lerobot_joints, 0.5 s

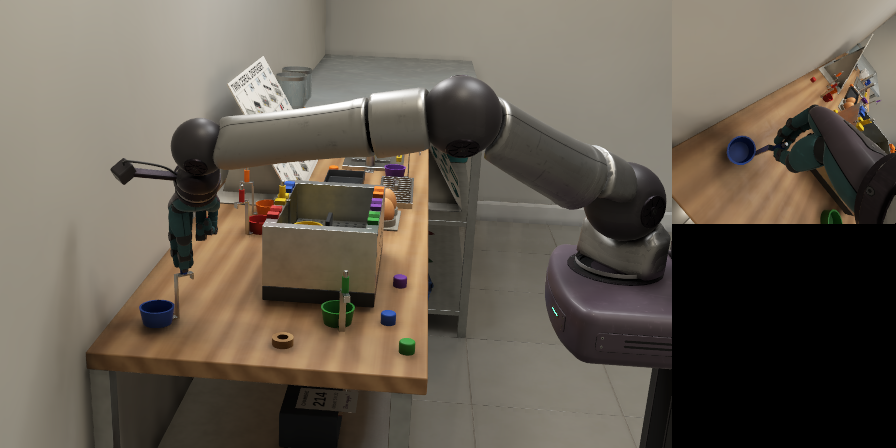R joints -36 64 -53 55 11 65 75, 714 47 97, 0 0 -100, 35 -94 0, 2, tips 16 37 124, 24 55 125, 7 53 125, -10 40 62, -21 40 56. Torso joints 583. Base. Camera 376 1267 593, 8 -94 -33, -99 -10 3
{"j1.pos": -35.5, "j2.pos": 64.1, "j3.pos": -53.2, "j4.pos": 54.7, "j5.pos": 11.0, "j6.pos": 65.4, "j7.pos": 75.1, "grip.pos": 2, "thumb_x.pos": 15.9, "thumb_y.pos": 36.7, "thumb_z.pos": 124.0, "index_x.pos": 23.8, "index_y.pos": 54.8, "index_z.pos": 125.0, "middle_x.pos": 6.7, "middle_y.pos": 53.3, "middle_z.pos": 125.3, "ring_x.pos": -9.6, "ring_y.pos": 40.5, "ring_z.pos": 62.1, "little_x.pos": -20.7, "little_y.pos": 39.6, "little_z.pos": 55.8, "t1.pos": 583.3, "forward.pos": 0.0, "left.pos": 0.0, "turn_left.pos": 0.0}

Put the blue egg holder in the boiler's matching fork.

{"j1.pos": -35.2, "j2.pos": 47.3, "j3.pos": -50.6, "j4.pos": 67.1, "j5.pos": 7.2, "j6.pos": 53.2, "j7.pos": 51.1, "grip.pos": 0, "thumb_x.pos": 16.3, "thumb_y.pos": 44.4, "thumb_z.pos": 121.5, "index_x.pos": 23.0, "index_y.pos": 51.0, "index_z.pos": 123.7, "middle_x.pos": 5.5, "middle_y.pos": 48.7, "middle_z.pos": 123.5, "ring_x.pos": -9.5, "ring_y.pos": 41.3, "ring_z.pos": 57.3, "little_x.pos": -21.0, "little_y.pos": 40.4, "little_z.pos": 52.5, "t1.pos": 583.3, "forward.pos": -0.1, "left.pos": -0.1, "turn_left.pos": 0.0}
